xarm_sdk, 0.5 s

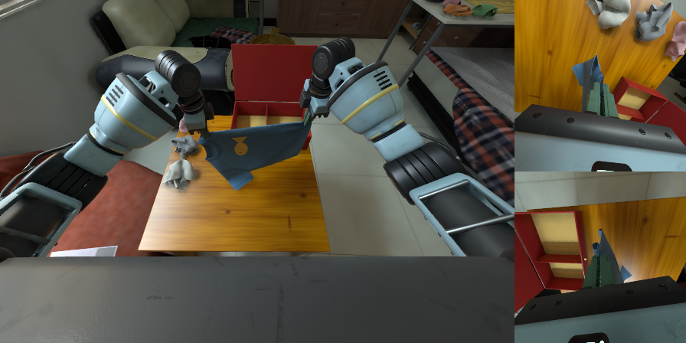R 661 -170 811, 11 2 -99, -98 -16 -12, 3. L 603 166 809, 13 0 -99, 98 15 12, 4. Base. Head 0 58. Camera 207 0 1217, 53 0 -85, 0 -100 0
right.set_servo_cartesian([661.1, -170.4, 811.5, -173.3, 0.0, -80.9])
right.set_gripper_position(26)
left.set_servo_cartesian([603.4, 166.1, 809.1, 172.9, 1.3, 98.7])
left.set_gripper_position(29)
base.move(0.0, 0.0, 0.0)
head.move(-0.1, 58.1)

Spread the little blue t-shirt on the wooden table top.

right.set_servo_cartesian([669.7, -189.8, 840.3, -169.3, -0.5, -82.9])
right.set_gripper_position(6)
left.set_servo_cartesian([623.6, 147.7, 837.3, 169.0, 1.4, 96.6])
left.set_gripper_position(9)
base.move(0.0, -0.2, 0.0)
